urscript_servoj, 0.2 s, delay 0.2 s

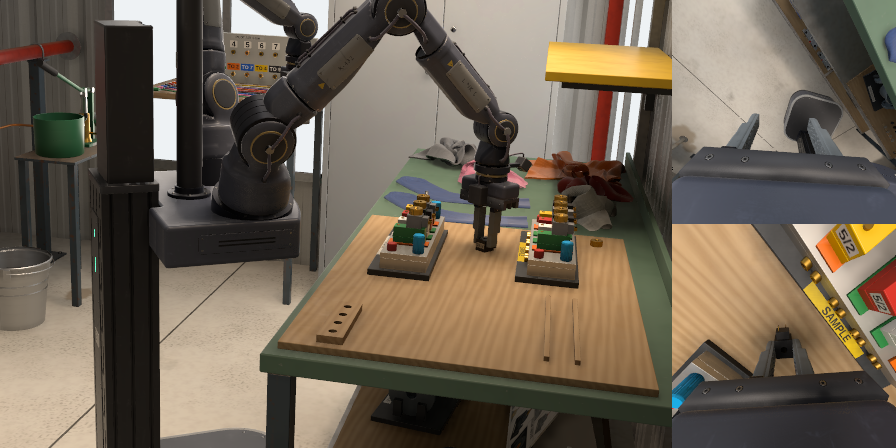R joints 5 38 -13 94 -17 44 -22, 487 -324 35, 0 0 -100, 32 -95 0, 23. L joints 26 2 7 115 -23 58 3, 336 359 168, 0 0 -100, 18 -98 0, 70. Torso joints 540. Base. Camera -491 -1883 562, 37 89 -27, 93 -38 4
servoj([0.0954, 0.6706, -0.2210, 1.6378, -0.2888, 0.7755, -0.3854]) # right
rq_move(201) # right
servoj([0.4590, 0.0392, 0.1274, 2.0034, -0.4013, 1.0187, 0.0475]) # left
rq_move(93) # left
set_torso([0.540])
set_base([0.000, 0.000, 0.0000])

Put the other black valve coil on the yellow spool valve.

servoj([0.0613, 0.5992, -0.2267, 1.6441, -0.2847, 0.8478, -0.3574]) # right
rq_move(211) # right
set_base([0.000, 0.000, -0.0004])
